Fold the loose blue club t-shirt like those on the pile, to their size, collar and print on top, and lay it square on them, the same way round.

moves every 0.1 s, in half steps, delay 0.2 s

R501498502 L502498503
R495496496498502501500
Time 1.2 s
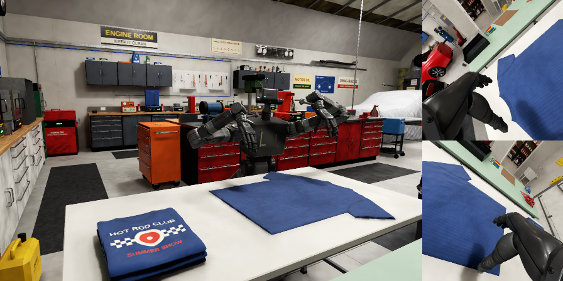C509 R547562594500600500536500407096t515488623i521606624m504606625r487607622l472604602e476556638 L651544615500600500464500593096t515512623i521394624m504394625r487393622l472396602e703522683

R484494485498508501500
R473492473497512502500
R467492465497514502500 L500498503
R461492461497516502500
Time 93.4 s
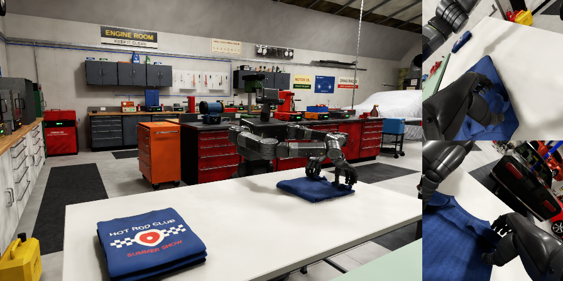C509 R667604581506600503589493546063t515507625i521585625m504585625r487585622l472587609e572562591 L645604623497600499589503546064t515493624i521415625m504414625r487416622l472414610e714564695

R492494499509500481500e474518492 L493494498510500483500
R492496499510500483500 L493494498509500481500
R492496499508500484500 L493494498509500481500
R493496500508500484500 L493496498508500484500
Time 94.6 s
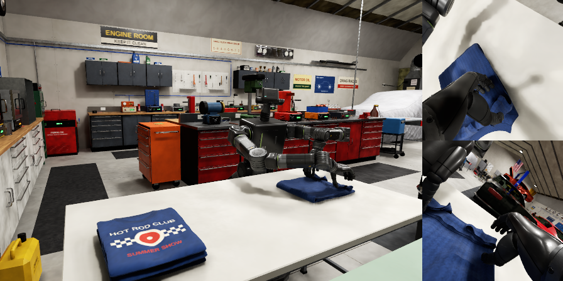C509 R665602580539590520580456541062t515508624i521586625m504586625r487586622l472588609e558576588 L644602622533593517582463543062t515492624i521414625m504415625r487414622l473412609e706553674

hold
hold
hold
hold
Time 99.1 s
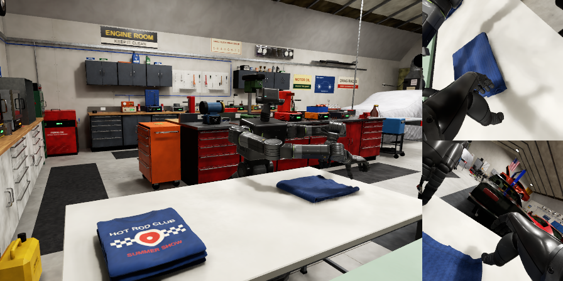C509 R686592588540590518582457537063t515508624i521586625m504586625r488586622l472588609e576563593 L668591637519597516573475563062t515492624i521414625m504415625r487414622l473412609e717551708

R444482462500510500500 L479478485490472507500
R438484456500510500500 L477480482490470507500
R433484453500512500500 L476482481488470507500
R428486449502514499500 L475482479486468508500e499490498
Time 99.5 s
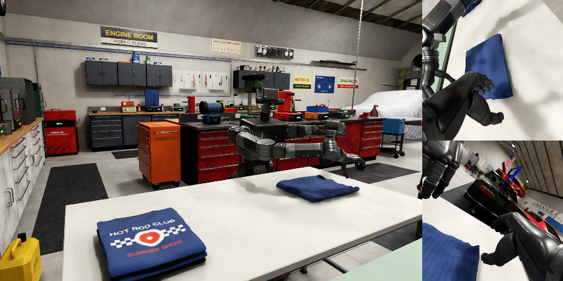C509 R676589579541590515584457531063t515508624i521586625m504586625r488586622l472588609e564562588 L665588634511599512560483578062t515492624i521414625m504415625r487414622l473412609e717550709

R425486449502514499500 L472482479488466507500
R425488449500512500500e435494486 L471484477488466507500
R425488449500512500500e436490490 L468486477486466505500
R426490450500514500500 L468488477486466505500
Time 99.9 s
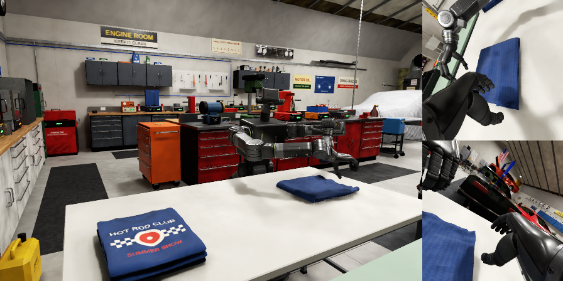C509 R661587568542590511587456523063t515508624i521586625m504586625r488586622l472588609e549562583 L659584629504600505540494591062t515492624i521414625m504415625r487414622l473412609e716548708

R428492453500514500500 L468490477486468505500
R430494455500512500500 L469492475488468507500
R435494459500510500500 L469492475488470504500
R438494464500510500500e456498500 L469494475490470503500
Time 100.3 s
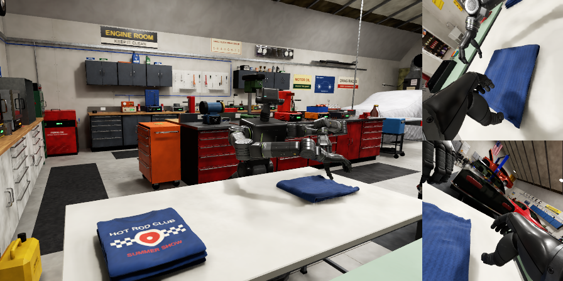C509 R647585558543590507589456514063t515508624i521586625m504586625r488586622l472588609e536561582 L653583623500600496518504598062t515492624i521414625m504415625r487414622l473412609e716547702

R446496470500508500500e460494502 L471496477490472503500
R448498474500508500500 L471498477490472503500
R452498476500508500500 L471498477488472501500
R453498477501508502500 L471498474488472501500
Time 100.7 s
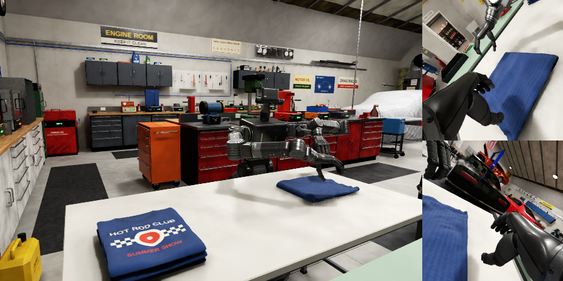C509 R635585550544590504589456509063t515508624i521586625m504586625r488586622l472588609e527561583 L647582618500599488497512599062t515492624i521414625m504415625r487414622l473412609e713545691

R455498479503508500500 L470498473488474501500
R455498479502508499500 L470500473490474500500e463490430
R455498479502508499500 L470500473490474500500e459488431
R456498480502508499500 L469500471489474498500
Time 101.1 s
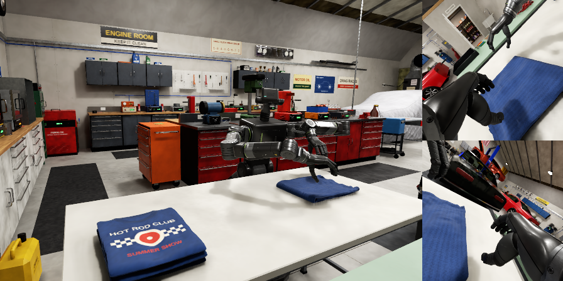C509 R627585546544590503590456503063t515508624i521586625m504586625r488586622l472588609e521561584 L642582612502598482481518596062t515492624i521414625m504415625r487414622l473412609e709545681

R457498479502506499500 L467500469489474498500
R459498481502506499500e476496505 L467500469489474498500
R459500481504506499500 L469500468489474498500
R460500482504508499500 L468502467489476498500e443490443
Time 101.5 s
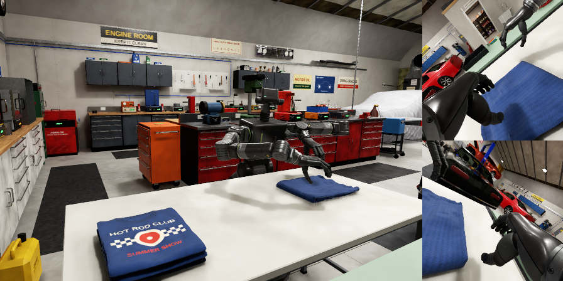C509 R618585541545589502589455498063t515508624i521586625m504586625r488586622l472588609e515562585 L635582605507597475463526589062t515492624i521414625m504415625r487414622l473412609e700543666

R461498481503508498500 L465504466489474498500e434476444
R461498481503506498500 L465502466489474498500e430468449
R463500483503506498500 L467504465490474497500e426470453
R464502485504506499500 L467504462489476496500e422466458
